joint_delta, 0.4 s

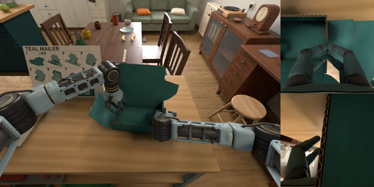R joints 56 34 -91 111 10 -91 4, 494 -123 40, 69 -23 -68, 22 97 -9, 32, tips 19 -24 131, 19 24 131, -19 24 131, -19 -25 131. L joints 73 28 -82 80 78 -90 -46, 510 121 75, -5 0 -100, 12 99 -1, 0, tips 17 6 130, 19 -3 129, -19 -6 129, -19 4 130. Torso joints 734. Base. Head 0 47. Camera 125 -1 595, 69 0 -73, 0 -100 0

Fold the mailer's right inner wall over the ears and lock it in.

R508496473507459486523493t500507500i500500501m500500500r500509500 L492496494488498506496501t501497499i500505498m500506499r500494498 T498 B500500500
